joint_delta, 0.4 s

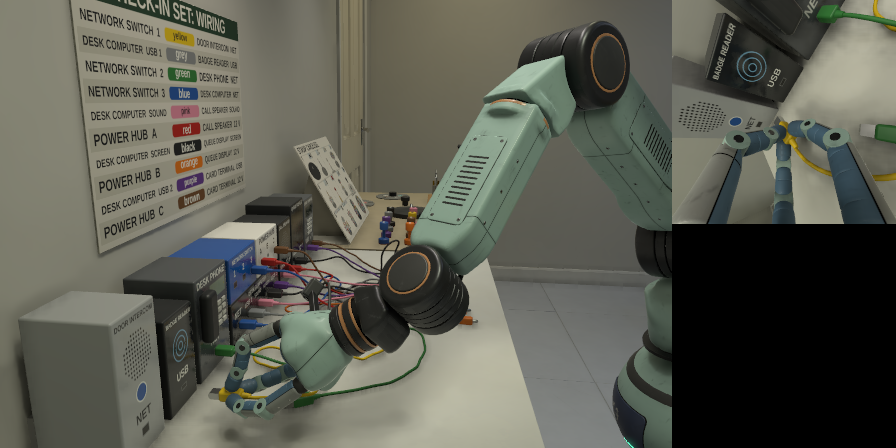R joints -43 32 96 77 -42 125, 578 358 55, 85 -1 -53, -53 0 -85, 7, tips 0 -6 145, 12 7 146, -13 7 146. Torso joints 115. Base. Camera 354 903 381, 18 -96 -22, -98 -19 -1

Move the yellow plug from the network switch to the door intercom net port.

R485587362562500425493t501506497i481494489m519494490 B500500500
